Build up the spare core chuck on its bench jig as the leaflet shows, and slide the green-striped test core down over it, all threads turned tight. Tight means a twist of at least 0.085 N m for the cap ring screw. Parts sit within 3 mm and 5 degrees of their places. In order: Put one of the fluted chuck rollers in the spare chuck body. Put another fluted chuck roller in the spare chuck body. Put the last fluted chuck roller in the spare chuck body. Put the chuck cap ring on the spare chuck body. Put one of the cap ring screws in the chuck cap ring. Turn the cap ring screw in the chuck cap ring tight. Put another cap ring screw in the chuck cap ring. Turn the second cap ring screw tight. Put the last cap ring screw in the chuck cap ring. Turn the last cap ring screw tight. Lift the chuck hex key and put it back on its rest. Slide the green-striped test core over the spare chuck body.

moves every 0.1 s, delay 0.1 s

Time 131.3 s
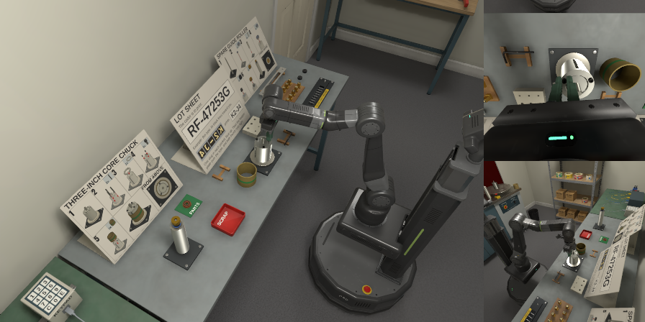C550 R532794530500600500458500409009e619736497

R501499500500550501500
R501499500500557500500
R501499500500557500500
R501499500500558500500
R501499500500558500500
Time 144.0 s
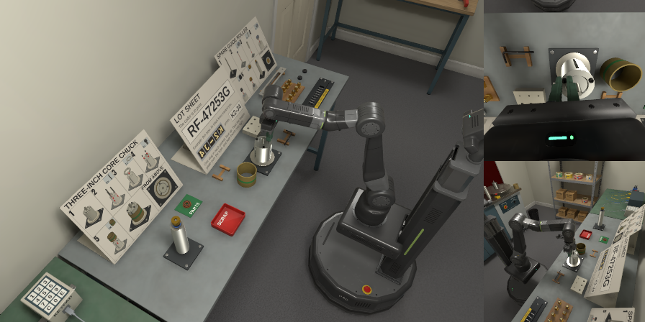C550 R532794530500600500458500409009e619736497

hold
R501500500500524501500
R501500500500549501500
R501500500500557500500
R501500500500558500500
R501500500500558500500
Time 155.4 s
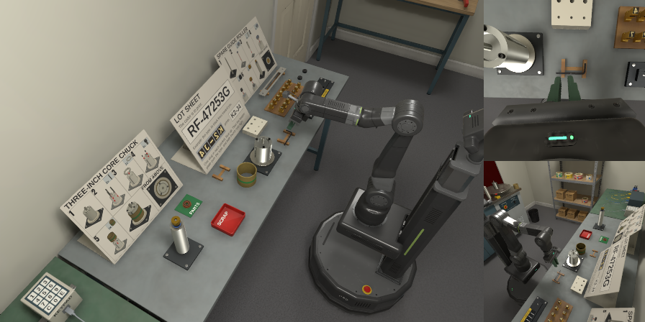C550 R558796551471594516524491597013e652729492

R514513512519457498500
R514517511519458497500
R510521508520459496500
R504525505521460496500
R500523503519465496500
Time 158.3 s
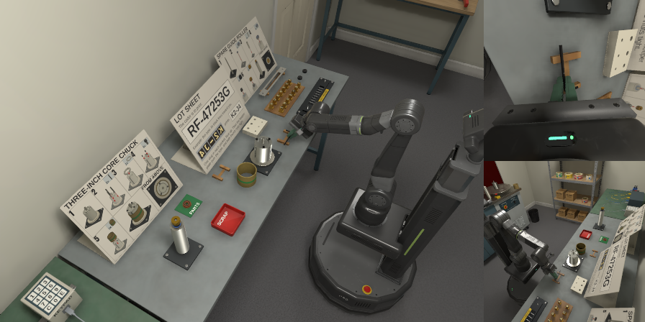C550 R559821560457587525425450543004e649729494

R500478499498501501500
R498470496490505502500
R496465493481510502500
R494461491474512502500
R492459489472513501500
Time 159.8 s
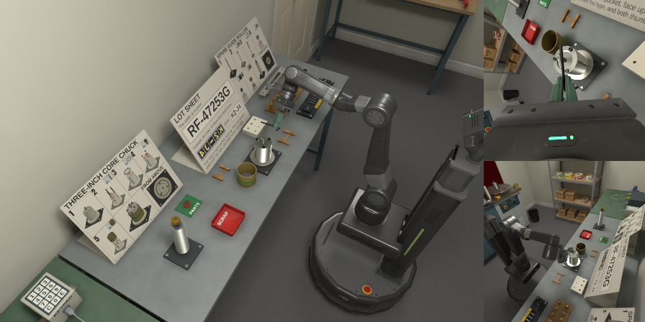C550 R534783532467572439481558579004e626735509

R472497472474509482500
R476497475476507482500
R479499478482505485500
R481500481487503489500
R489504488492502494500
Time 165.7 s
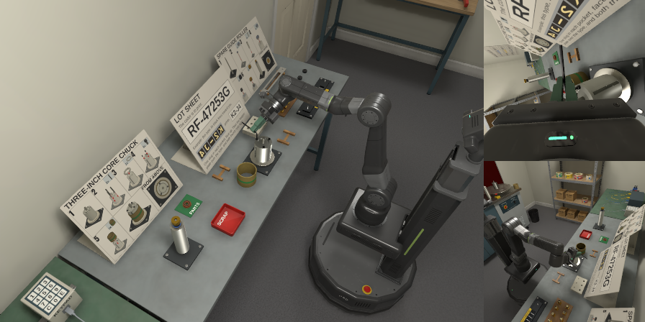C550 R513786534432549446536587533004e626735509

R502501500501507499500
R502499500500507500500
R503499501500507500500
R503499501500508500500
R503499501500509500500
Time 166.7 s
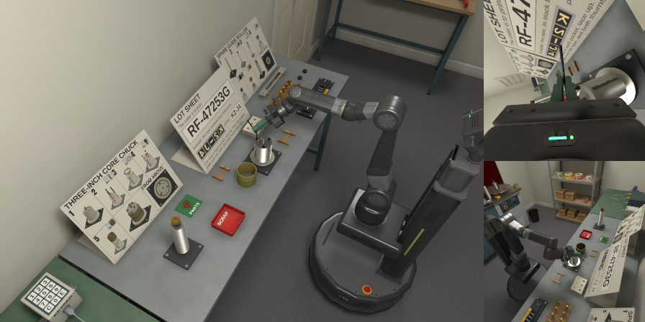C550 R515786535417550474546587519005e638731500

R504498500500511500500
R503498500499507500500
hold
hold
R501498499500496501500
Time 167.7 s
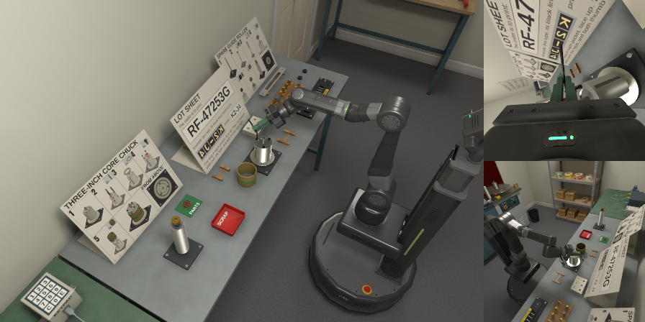C550 R515783535417549473545587519004e639731499

R519482500500497500500
R533489500500495500500
R531501500500495500500
R521513500500496500500
R510516500500497500500
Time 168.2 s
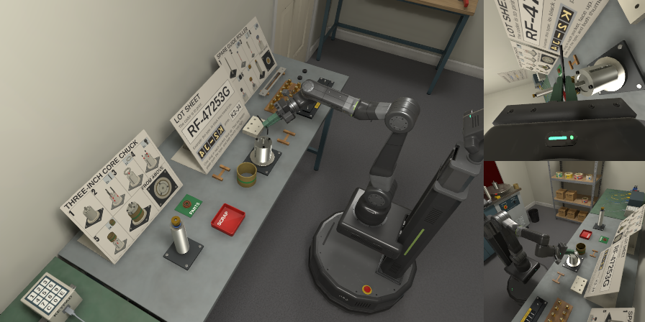C550 R527781535419549468544587523004e646730496

R503512499
R501507500
hold
hold
hold
R500501499
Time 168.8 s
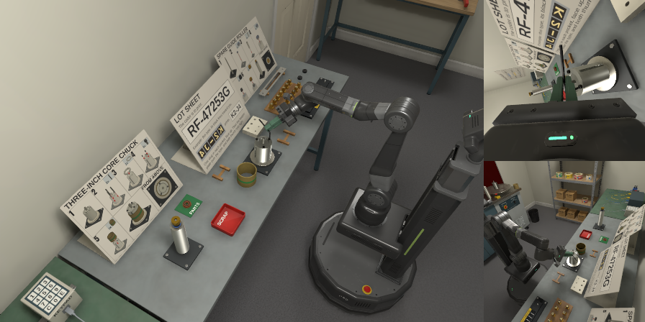C550 R528785535419549467543587523004e645730497

R499502499
R500503500
R501503500
R501502500500501500500
R501502500500503500500
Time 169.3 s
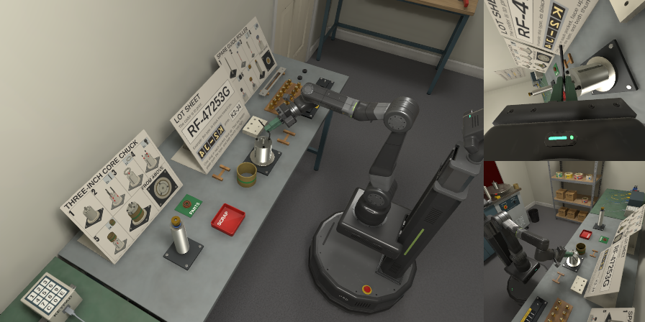C550 R528786535419549467543587523004e645730497

R501501500500505500500
R502501500501507500500
R502501500501507499500
R502500500500507499500
R502499500499508500500
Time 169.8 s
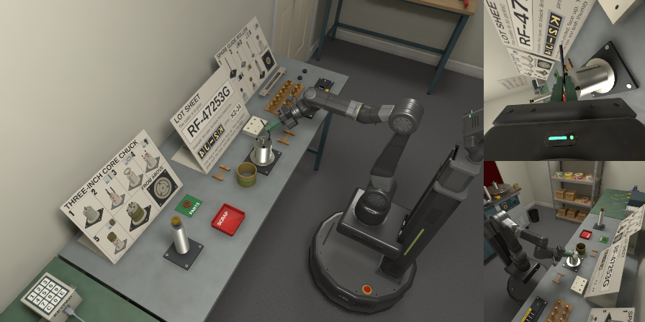C550 R528786535416549478546587518004e649729494

R502499500500509500500
R503499500500510500500
R503499500499511500500
R503499500499512500500
R504499501499513500500
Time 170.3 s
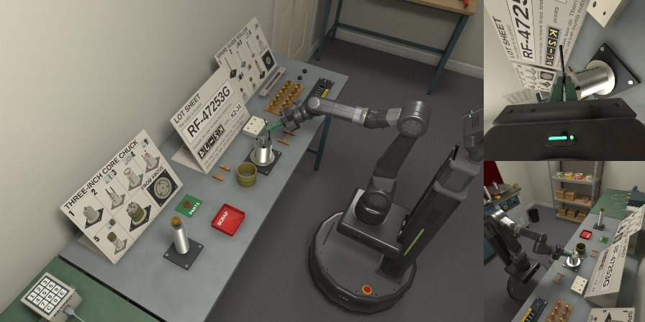C550 R530786536413549495549587508005e656729490

R504499500499513500500
R503499500499511500500
R502499499499507500500
hold
R501499499
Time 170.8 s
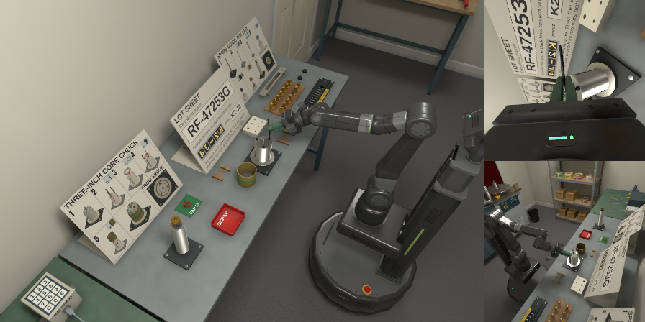C550 R530786536413549509549587501005e660729489

hold
R501499499500500500500
R500499499500496501500
R499498499500492502500
R498497499500492501500
R499494499501494500500
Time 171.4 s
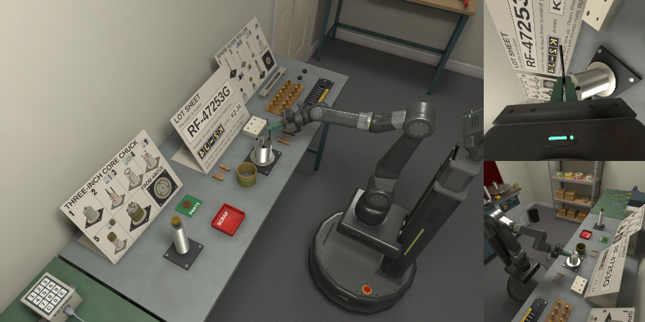C550 R530786536412548501548588505004e658729489

R502490501505495499500
R506488504510494498500
R511496509519490496500
R516507514528486494500
R518512516534481492500
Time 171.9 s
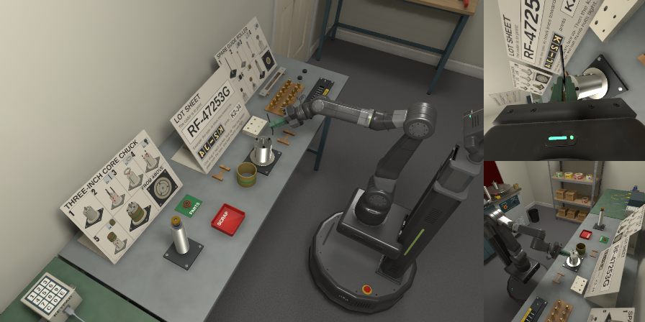C550 R534784540415553501550578538004e659729488

R518513516537478490500
R519514517537476489500
R521515517536474489500
R522516518535472489500
R521517518535471488500
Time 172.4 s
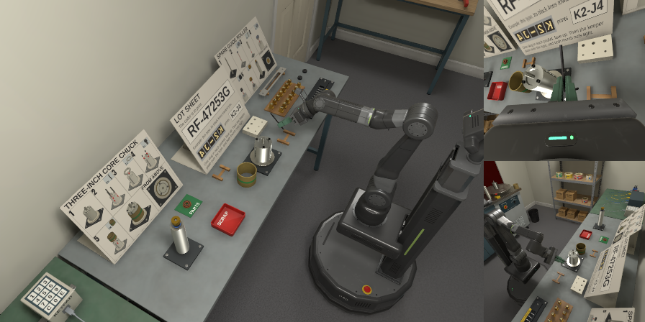C550 R546792549427568505526521594004e659729488

R520517517534470487500
R519517515532470487500
R518519515530468487500
R517522513529467486500
R513527510528466486500
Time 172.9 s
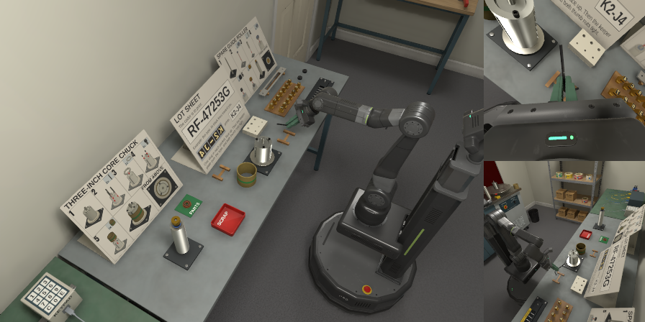C550 R556803557442581510464464586004e656729490

R509531507526466486500
R505529504521471488500
R502524501515477491500
R501520499508487495500
R501516499
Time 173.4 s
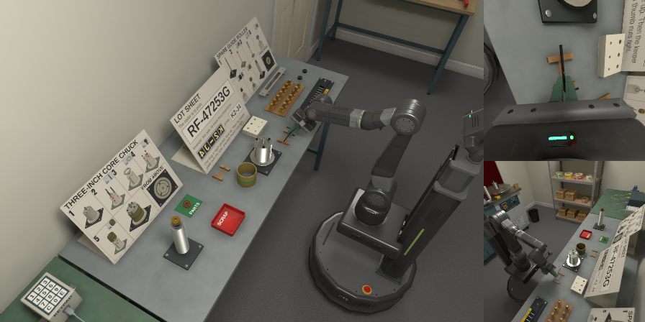C550 R559817559453587513424452544004e649729494

R501509500
hold
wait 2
R501500500
R501502500500500499500
hold
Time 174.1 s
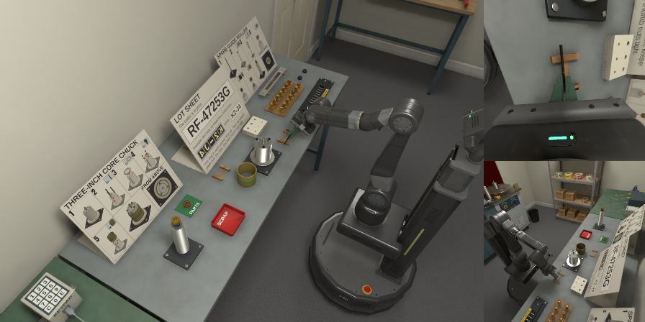C550 R559820559453587513423453544004e648729495

R500502500
hold
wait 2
R500500499500500500510
R500500499500500500508
hold
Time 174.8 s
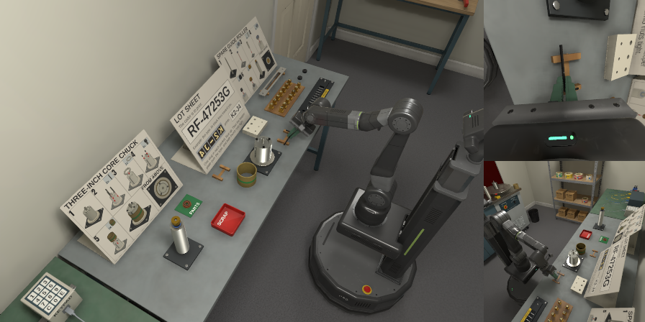C550 R559821559454588513423453544004e648729495

hold
hold
hold
hold
hold
R505490499
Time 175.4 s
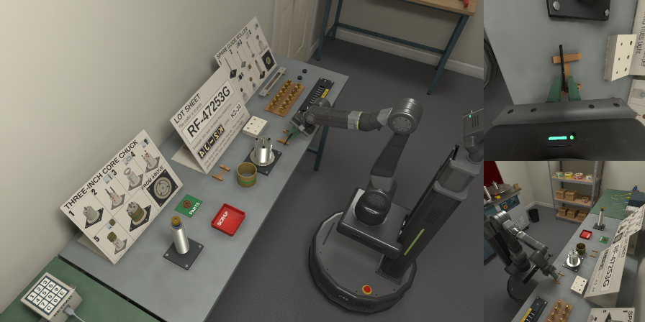C550 R559821559454588513423453544012e648729495

R509478497500501501500
R503464493497507503500
R494454489494513504500
R488449484492517505500
R484449480491519507540
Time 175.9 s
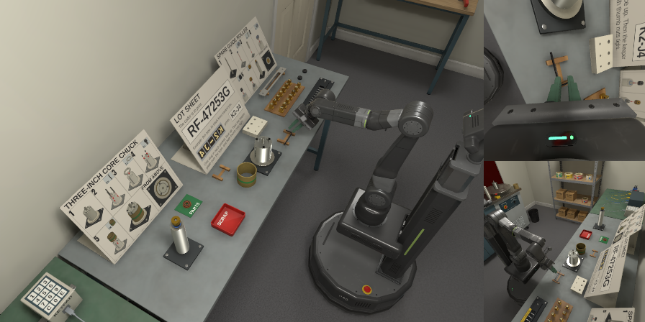C550 R558801554451586515435453560012e657729489

R477457472490520508540
R469467464490520508540
R464480459489520508540
R463490456489520508540
R462496455489518508540
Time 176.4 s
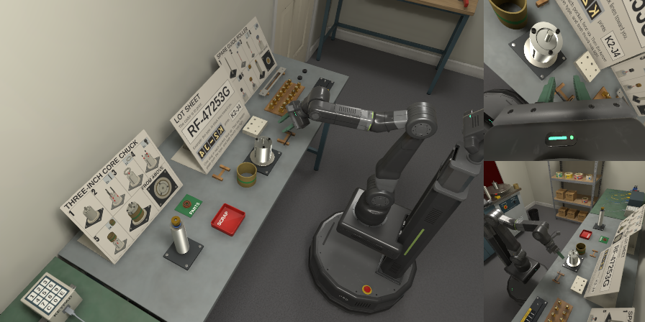C550 R541785535446582520471460587054e659729490

R462499454489517508540
R462500454489517508532
R462500454489517508500
R462501455489517509500
R463504456488517509500
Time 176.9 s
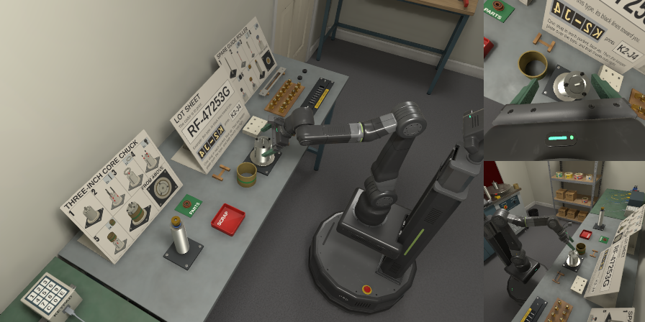C550 R519784510440577523507477597106e645729490

R468514461487517509500
R475524470488516509500
R486530484490513508500
R495532496492509506500
R498526502496505503500
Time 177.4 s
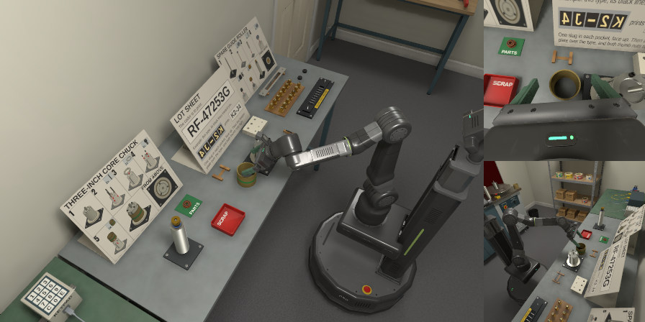C550 R507797496436572525535499594106e633731486

R498517503
R499509502
hold
hold
hold
hold
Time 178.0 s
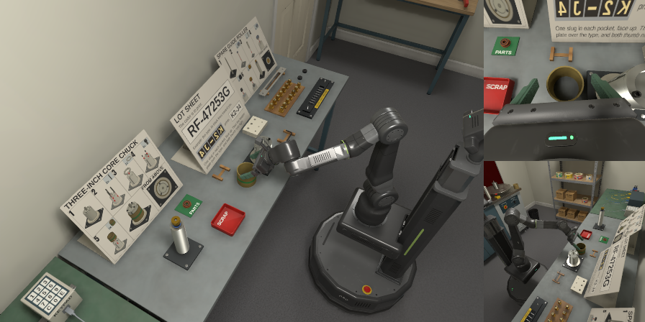C550 R507802497436572526537499593106e631732486

hold
R501499501
R501499502
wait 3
R499507501
R497515502
R495519502
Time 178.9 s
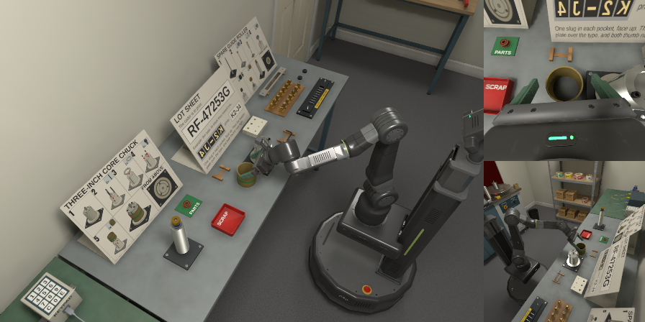C550 R506804498436572526537499593106e630732486

R496519502
R497515502
R499511501499500501500
R500506501
hold
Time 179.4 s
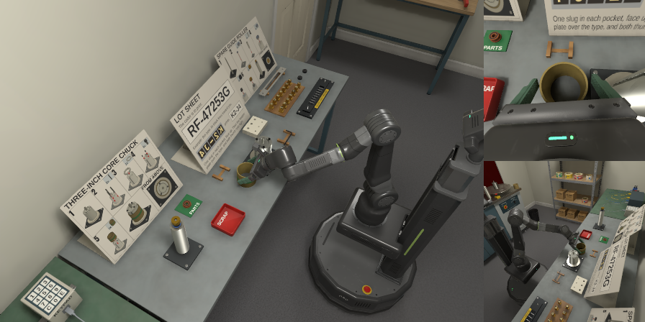C550 R504813498435572525537500593106e625733485

hold
R501499500500500500497
hold
hold
R501499500500500500497
hold
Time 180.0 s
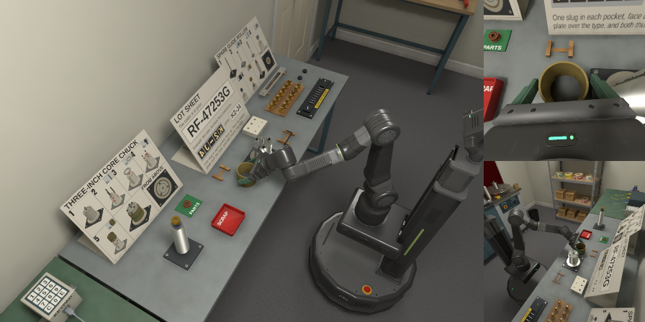C550 R504813498435572525537500593100e625733485

R501499501500500500497
hold
R500500500500500500497
hold
R501499500500500500497
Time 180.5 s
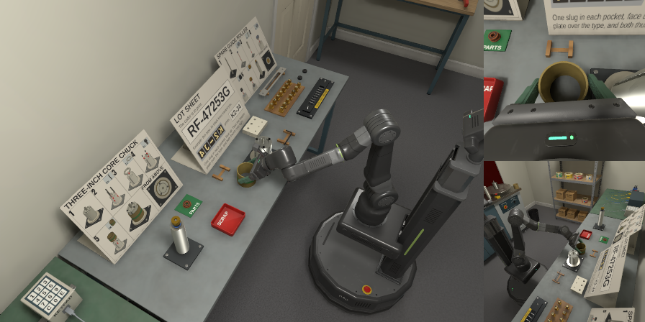C550 R504813498436572525537500593094e625733485

hold
R501499501500500500497
hold
R501500500500500500497
R501499500
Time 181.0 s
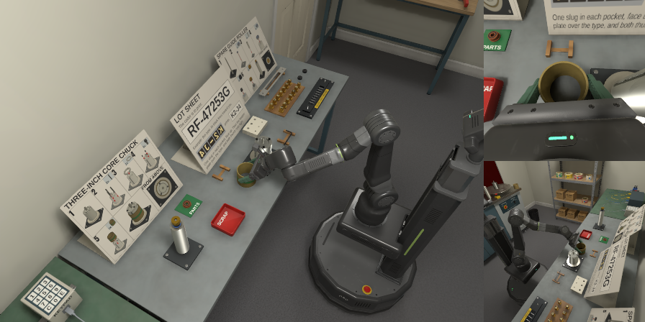C550 R504813498436572525537500593085e625733485

R501499500500500500497
hold
R500499501500500500497
hold
R501499500500500501497
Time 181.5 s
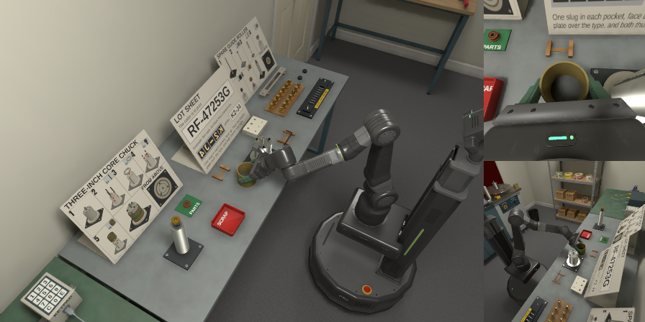C550 R504813499436572525537500593083e625733485

hold
hold
hold
R501489501
R501477502
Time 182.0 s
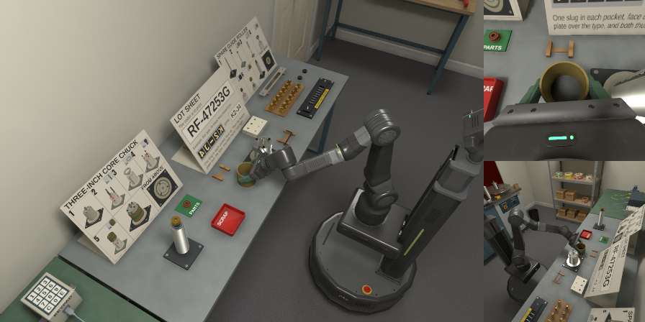C550 R504812498436572526537500593083e626733485

R502465503500499500500
R503457504
R505452505500499500500
R506452507
R508454513500499500500
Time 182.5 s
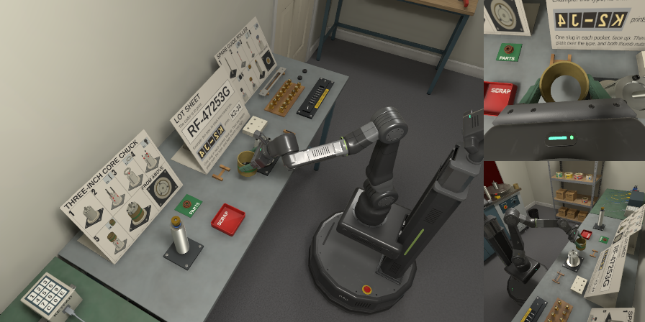C550 R505791500435572524535500594083e634731487

R512459520500498500500
R518470529
R523482536500499500500
R525492540500499500500
R525499539500499500500
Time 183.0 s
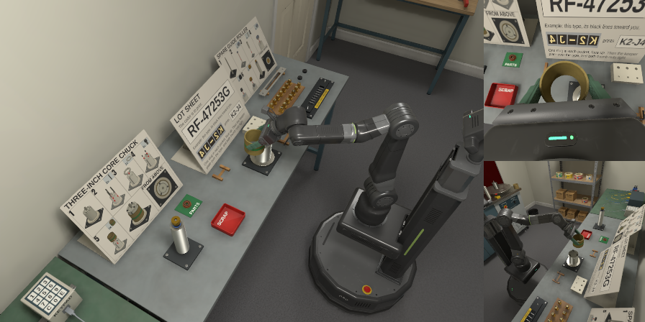C550 R515774515434572522532500595083e645729490

R520507531
R514513520
R506516510
R502515503
R501509500
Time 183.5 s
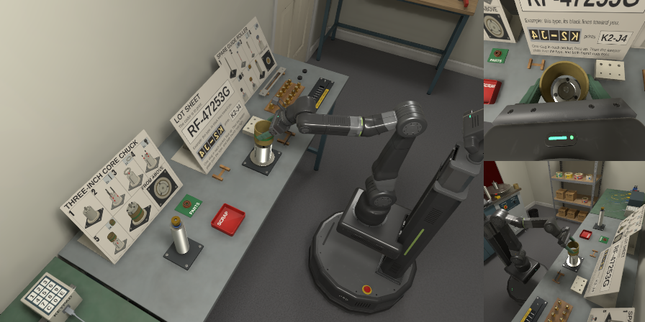C550 R522780527434572522532500595083e650729491

hold
hold
hold
R500503500
R499506500
R500507500
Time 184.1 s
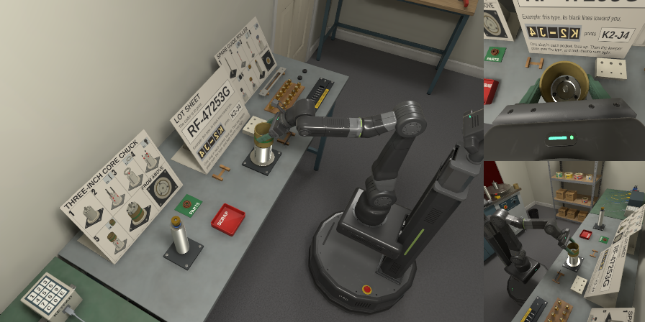C550 R522783527434572522532500595083e649729491

R500506500
R500506500
R500510500
R501513500
R501517500500499500500
